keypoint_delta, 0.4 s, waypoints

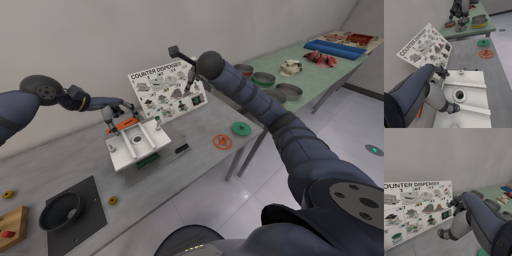R -12 282 532, -36 87 35, 22 -29 93, 43, tips 15 7 124, 15 87 125, 6 44 74, -10 40 66, -22 39 59. L -242 353 354, 32 94 -13, -41 2 -91, 80, tips 15 1 124, 24 -94 125, 7 -95 125, -10 -40 66, -22 -40 59. Base. Head -21 47. Camera 568, 0 73 68, 100 0 0

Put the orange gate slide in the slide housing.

R500500500501499504499502496t499500500i500500500m500500499r500500500l500500500 L433536578545501523460501550t500500500i501499501m500500501r500500499l500500499 B500500500
